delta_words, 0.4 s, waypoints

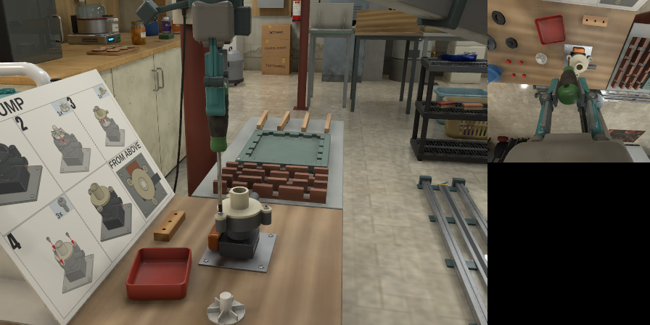R -37 144 635, 0 100 0, 8 0 100, 32. Base. Camera 407, 0 35 94, 100 0 0

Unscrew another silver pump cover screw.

R down 2 ccw 9 close 32 B500500500
